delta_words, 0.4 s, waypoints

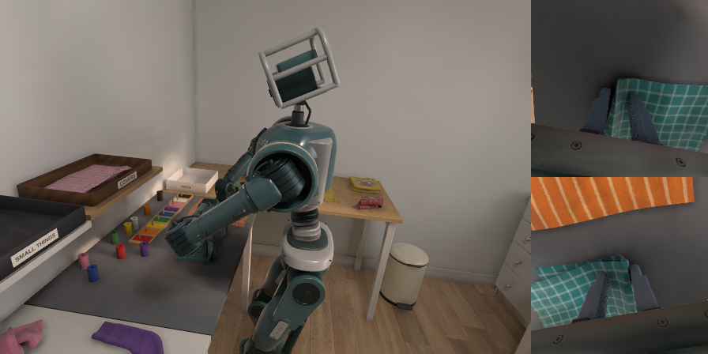R -150 711 1196, -1 100 -1, 99 1 -13, 28. L -172 712 998, 0 100 1, -99 0 13, 25. Base. Camera 732, 2 35 94, 100 -6 0

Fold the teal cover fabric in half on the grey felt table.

R right 1 up 4 near 1 open 20 L right 2 up 5 open 15 B500500500
